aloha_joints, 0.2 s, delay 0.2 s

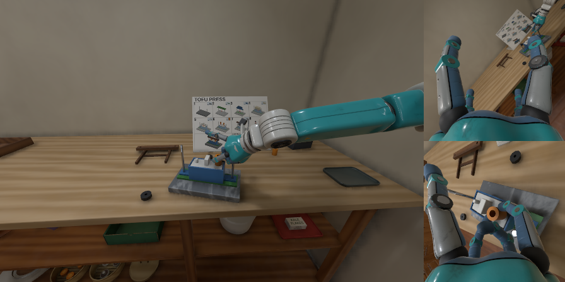R joints 27 63 -53 117 -164 46 59, 490 -281 118, 74 21 -64, -62 -19 -76, 62, tips 0 -93 112, 18 0 125, 0 -17 79, -16 0 125. L joints -8 37 35 134 -70 66 -122, 343 319 389, 59 -80 -7, -80 -59 5, 126, tips 0 73 123, 73 0 123, 0 -73 123, -73 0 123. Torso joints 612. Base. Head -31 24. Camera 155 -48 361, 78 -47 -41, -52 -85 0
[-0.137, 0.647, 0.610, 2.330, -1.229, 1.152, -2.136, 1.00, 0.000, 0.073, 0.123, 0.073, 0.000, 0.123, 0.000, -0.073, 0.123, -0.073, 0.000, 0.123, 0.465, 1.103, -0.921, 2.044, -2.867, 0.797, 1.038, 0.49, 0.000, -0.093, 0.112, 0.018, 0.000, 0.125, 0.000, -0.017, 0.079, -0.016, 0.000, 0.125, 0.612, 0.000, 0.000, 0.000, -0.547, 0.422]

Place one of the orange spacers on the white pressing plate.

[-0.137, 0.648, 0.611, 2.331, -1.229, 1.152, -2.136, 1.00, 0.000, 0.073, 0.123, 0.073, 0.000, 0.123, 0.000, -0.073, 0.123, -0.073, 0.000, 0.123, 0.459, 1.097, -0.913, 2.041, -2.866, 0.798, 1.029, 0.49, 0.000, -0.093, 0.111, 0.017, 0.000, 0.124, 0.000, -0.017, 0.080, -0.015, 0.000, 0.124, 0.612, 0.000, 0.000, 0.000, -0.548, 0.422]
